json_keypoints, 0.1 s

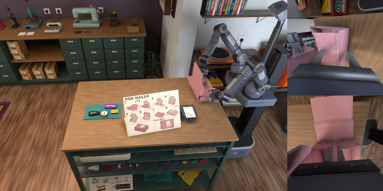R 448 -101 74, 1 0 -100, -100 -5 -1, 12. L 430 137 78, 14 -77 -63, 9 64 -76, 74. Base. Camera 1116 1432 1249, -6 -75 -66, -100 8 1
{"right": {"points": [447.1, -101.3, 193.9, 464.1, -100.0, 74.1, 432.1, -101.7, 73.8]}, "left": {"points": [413.3, 228.7, 153.1, 434.6, 166.8, 42.1, 426.3, 106.6, 113.9]}, "base": [0.0, 0.0, 0.000]}

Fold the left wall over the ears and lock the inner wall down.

{"right": {"points": [446.6, -103.3, 183.9, 464.0, -102.3, 63.9, 429.1, -104.1, 63.9]}, "left": {"points": [406.6, 205.0, 149.6, 434.3, 144.9, 41.5, 424.1, 89.6, 100.4]}, "base": [-0.1, 0.0, 0.000]}
